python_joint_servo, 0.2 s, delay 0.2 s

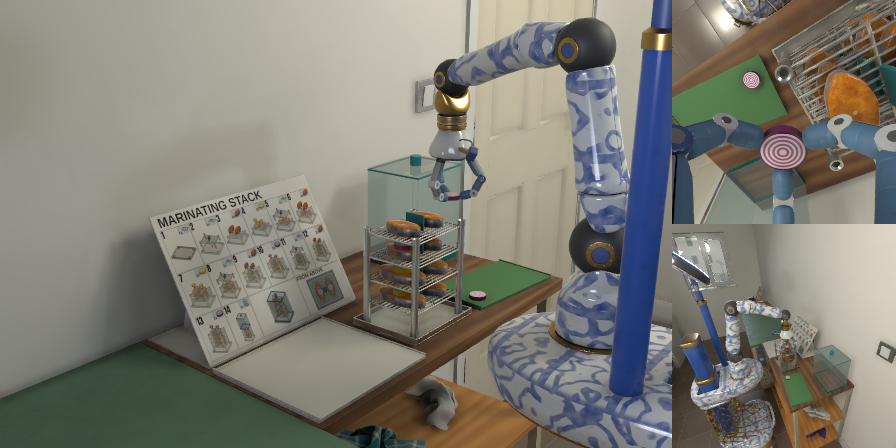R joints -20 4 -33 107 2 70 -44, 425 -77 244, -1 -2 -100, 86 50 -1, 34, tips 0 -26 132, 22 12 131, -22 12 132. Torso joints 502. Base. Camera -463 1278 704, 63 -71 -30, -75 -66 -1
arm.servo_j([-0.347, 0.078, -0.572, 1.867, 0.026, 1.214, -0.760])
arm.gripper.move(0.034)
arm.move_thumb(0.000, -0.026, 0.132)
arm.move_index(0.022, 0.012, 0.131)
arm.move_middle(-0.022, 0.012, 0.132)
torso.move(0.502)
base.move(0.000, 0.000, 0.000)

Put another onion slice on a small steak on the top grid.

arm.servo_j([-0.485, 0.090, -0.439, 1.820, 0.033, 1.252, -0.491])
arm.gripper.move(0.019)
arm.move_thumb(0.000, -0.025, 0.131)
arm.move_index(0.019, 0.011, 0.131)
arm.move_middle(-0.019, 0.011, 0.130)
